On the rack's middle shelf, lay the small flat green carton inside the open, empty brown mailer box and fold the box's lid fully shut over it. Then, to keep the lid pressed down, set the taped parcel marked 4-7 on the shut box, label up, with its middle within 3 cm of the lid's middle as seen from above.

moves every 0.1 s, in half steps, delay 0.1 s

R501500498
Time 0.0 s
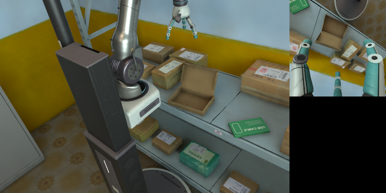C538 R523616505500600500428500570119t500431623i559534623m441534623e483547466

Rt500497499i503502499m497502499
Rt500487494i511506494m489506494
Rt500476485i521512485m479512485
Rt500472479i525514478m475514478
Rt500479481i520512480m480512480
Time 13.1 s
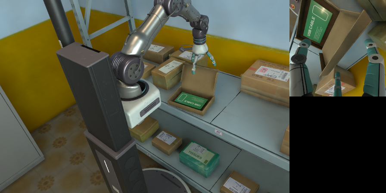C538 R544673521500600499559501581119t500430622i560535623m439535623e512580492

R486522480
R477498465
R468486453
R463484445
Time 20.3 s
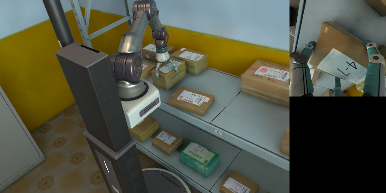C538 R499686549500600500569500573116t500441625i558533623m441534622e486585511

R514420464500530500500
R524440444500548500500
R531466432502562501500
R537486426502568501500
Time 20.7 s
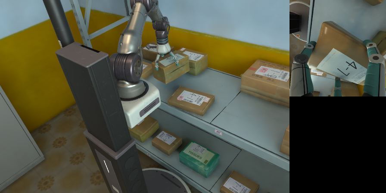C538 R503672540500600500586500552116t500441625i558533623m441534622e488572503

R538494425500568500500
R536498424500568500500
R535498425500568500500
R533496424500568500500i463480504m537480505
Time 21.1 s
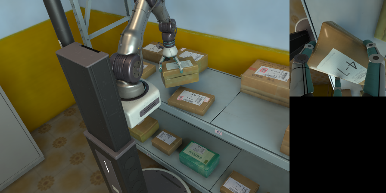C538 R510672525500600500600500503116t500441625i558533623m441534622e494567495

R533496424500566500500i463480504m537480505
R533500429500564500500i463480504m537480505
R532502435500558500500i463480504m537480505
R522510451500544500500i463480504m537481505
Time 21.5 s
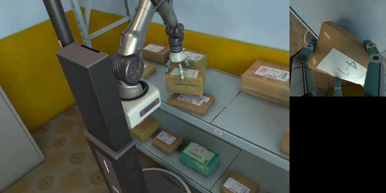C538 R518672510500600500590500456116t500441625i558533623m441534622e500565488

R515516467500528500500i463480504m537481505
R507510484500512500500i462480504m537481505
R501502494i462480504m537481505
R499498497501500498500i462480504m537481505
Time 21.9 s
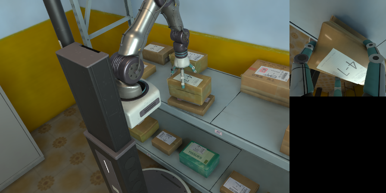C538 R520675504500600499581500441116t500441625i558533623m441534622e503566487

Ri462481504m537481505
Ri462481504m537481505
R501498498i462481504m537481505
R501510498i462481504m537481505
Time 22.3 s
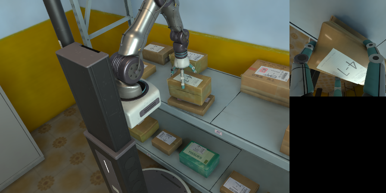C538 R520675504500600500581500441116t500441625i558533623m441534622e503566487

R502520497i462481504m537481505
R503526495500498500500i462481504m537481505
R501526494t500513502i471486505m528486506
R500516496t500504501i490495503m509495503
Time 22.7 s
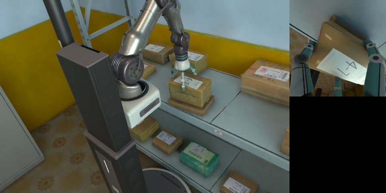C538 R521680504500600500581500442116t500441625i558533623m441534622e505570489

Rt500499500i501500500m499500500
Rt500497500i502501500m498501500
Rt500495499i503502499m497502499
Rt500478490i512507492m489506493
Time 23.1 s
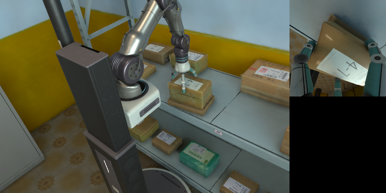C538 R521681504500600500581500442119t500437625i563536621m436537620e505570489

Rt500474485i514508489m488507490
Rt500482490i513508489
Rt500494496i504502496m497502497
Rt500501500i499500500
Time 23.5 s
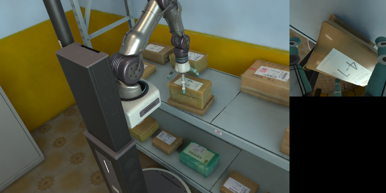C538 R521681504500600500581500442119t500415613i574543612m426543612e506570489

Ri498499501m501499501
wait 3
R501472498
R499440497
R495416492
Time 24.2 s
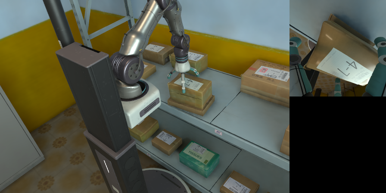C538 R521677504500600500581500442119t500416613i572542613m427542613e503566486

R489406484
R471406466
R452418451
R452440451
